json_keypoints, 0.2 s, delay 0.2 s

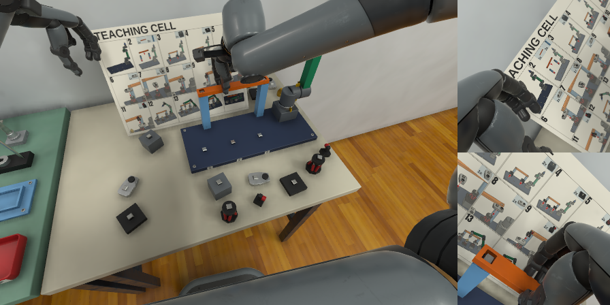R 609 -96 162, 1 -2 -100, 99 11 0, 16, tips 16 26 123, 25 59 125, 6 59 125, -14 43 56. L 633 225 253, 0 0 -100, -93 37 0, 45, tips 17 -16 123, 26 -78 124, 6 -77 125, -13 -40 66. Base. Head -11 54. Camera 121 -14 522, 57 -12 -81, -20 -98 0
{"right": {"points": [608.2, -93.3, 281.9, 590.8, -98.1, 161.9, 627.0, -94.1, 162.0], "thumb": [16.0, 25.7, 123.4], "index": [24.5, 58.5, 124.5], "middle": [5.6, 58.7, 124.8], "ring": [-13.6, 43.0, 56.3]}, "left": {"points": [632.3, 224.7, 373.2, 602.6, 236.7, 253.1, 663.3, 212.6, 253.4], "thumb": [16.6, -15.8, 123.3], "index": [26.4, -77.7, 124.5], "middle": [5.6, -77.4, 124.7], "ring": [-13.1, -40.3, 66.5]}, "base": [0.0, 0.0, 0.000], "head": [-0.199, 0.947]}

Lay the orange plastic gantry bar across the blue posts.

{"right": {"points": [608.6, -93.2, 279.6, 587.9, -98.4, 159.7, 629.7, -93.9, 159.6], "thumb": [15.9, 23.7, 123.6], "index": [24.6, 61.2, 124.5], "middle": [5.6, 61.3, 124.9], "ring": [-13.5, 43.1, 56.3]}, "left": {"points": [632.9, 224.7, 373.0, 603.1, 236.7, 252.9, 663.6, 212.6, 253.2], "thumb": [17.3, -16.3, 123.2], "index": [25.9, -77.2, 124.4], "middle": [5.6, -77.5, 124.0], "ring": [-13.2, -40.3, 66.6]}}
